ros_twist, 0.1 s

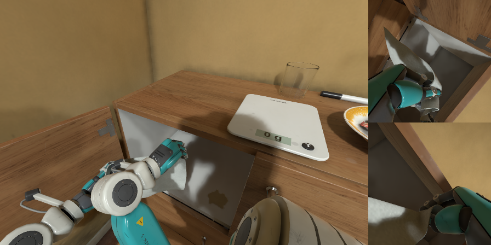R 288 -308 737, -5 -70 -71, -12 -70 70, 0, tips 9 31 80, 13 35 82, 2 35 82, -8 30 80, -18 32 72. L 400 -204 727, 5 -87 50, -10 49 87, 0, tips 10 -29 83, 14 -35 83, 3 -29 83, -8 -28 80, -18 -30 72. Head -60 33. Camera 137 -78 1003, 42 -73 -55, -87 -50 0

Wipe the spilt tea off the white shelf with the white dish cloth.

right_twist: {linear: {x: -0.001, y: 0.002, z: -0.095}, angular: {x: 0.00, y: 0.00, z: 0.00}}
right_gripper: {position: 0.000}
right_thumb: {thumb_x: 0.000, thumb_y: 0.000, thumb_z: 0.000}
right_index: {index_x: 0.000, index_y: 0.000, index_z: 0.000}
right_middle: {middle_x: 0.000, middle_y: 0.000, middle_z: 0.000}
right_ring: {ring_x: 0.000, ring_y: 0.000, ring_z: 0.000}
right_little: {little_x: 0.000, little_y: 0.000, little_z: 0.000}
left_twist: {linear: {x: -0.003, y: -0.001, z: -0.094}, angular: {x: 0.00, y: 0.00, z: 0.00}}
left_gripper: {position: 0.000}
left_thumb: {thumb_x: 0.000, thumb_y: 0.000, thumb_z: 0.000}
left_index: {index_x: 0.000, index_y: 0.000, index_z: 0.000}
left_middle: {middle_x: 0.000, middle_y: 0.000, middle_z: 0.000}
left_ring: {ring_x: 0.000, ring_y: 0.000, ring_z: 0.000}
left_little: {little_x: 0.000, little_y: 0.000, little_z: 0.000}
head: {pan: 0.00, tilt: 0.00}
